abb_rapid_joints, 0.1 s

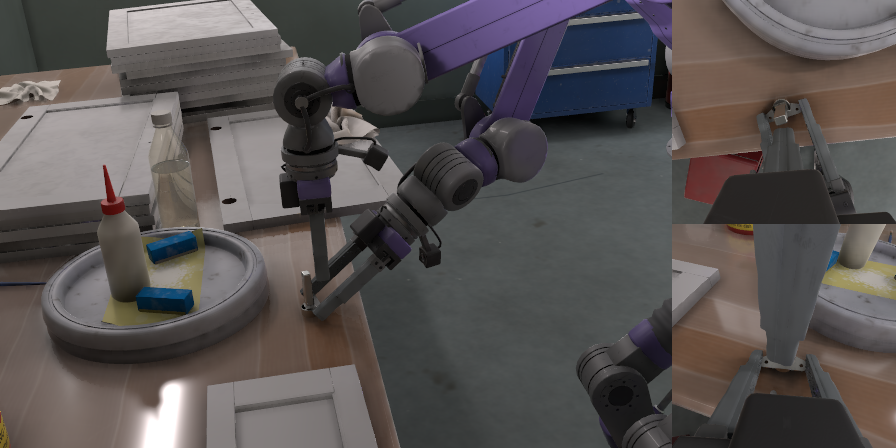R joints -25 42 139 -25 28 25, 607 93 738, 80 19 -57, 23 -97 0, 47. L joints -7 44 101 -1 80 6, 597 95 783, 0 0 -100, -2 -100 0, 0. Torso joints 234. Camera 634 1002 1276, -6 -90 -43, -99 10 -8
T_ROB_R: MoveAbsJ [-24.7,42.5,139.1,-24.8,28.2,25.0], vmax, fine, tool0;
T_ROB_R: g_MoveTo 46.7;
T_ROB_L: MoveAbsJ [-7.3,43.5,100.9,-1.2,80.4,6.0], vmax, fine, tool0;
T_ROB_L: g_MoveTo 0.0;
Set_torso [233.6];

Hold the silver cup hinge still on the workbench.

T_ROB_R: MoveAbsJ [-24.9,42.5,139.1,-25.9,28.4,26.3], vmax, fine, tool0;
T_ROB_R: g_MoveTo 36.0;
